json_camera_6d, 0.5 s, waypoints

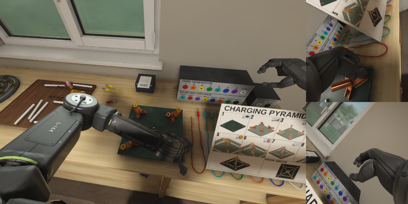R 349 -77 415, -19 5 98, -22 -98 1, 28, tips 13 19 105, 20 59 105, 5 60 105, -8 34 55, -18 33 50. L 128 224 584, 0 67 74, -79 45 -41, 29, tips 21 -21 104, 20 -62 105, 5 -63 106, -8 -34 55, -18 -32 50. Base. Head 8 48. Camera 630, 0 -67 -74
{"right": {"position": [0.349, -0.077, 0.415], "rotation": [-0.957, 0.215, -0.195, -0.221, -0.975, 0.010], "gripper": 0.028, "thumb": [0.013, 0.019, 0.105], "index": [0.020, 0.059, 0.105], "middle": [0.005, 0.060, 0.105], "ring": [-0.008, 0.034, 0.055], "little": [-0.018, 0.033, 0.050]}, "left": {"position": [0.128, 0.224, 0.584], "rotation": [0.607, 0.591, -0.531, -0.795, 0.450, -0.407], "gripper": 0.029, "thumb": [0.021, -0.021, 0.104], "index": [0.020, -0.062, 0.105], "middle": [0.005, -0.063, 0.106], "ring": [-0.008, -0.034, 0.055], "little": [-0.018, -0.032, 0.050]}, "base": [0.000, 0.000, 0.000], "head": [0.139, 0.837]}

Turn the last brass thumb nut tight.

{"right": {"position": [0.349, -0.077, 0.415], "rotation": [-0.957, 0.217, -0.193, -0.224, -0.975, 0.014], "gripper": 0.027, "thumb": [0.013, 0.019, 0.105], "index": [0.020, 0.059, 0.105], "middle": [0.005, 0.060, 0.105], "ring": [-0.008, 0.034, 0.054], "little": [-0.018, 0.033, 0.050]}, "left": {"position": [0.124, 0.209, 0.600], "rotation": [0.607, 0.592, -0.530, -0.795, 0.449, -0.408], "gripper": 0.030, "thumb": [0.012, -0.011, 0.105], "index": [0.020, -0.062, 0.105], "middle": [0.005, -0.062, 0.106], "ring": [-0.008, -0.034, 0.055], "little": [-0.018, -0.033, 0.050]}, "base": [0.000, 0.000, 0.000], "head": [0.142, 0.837]}
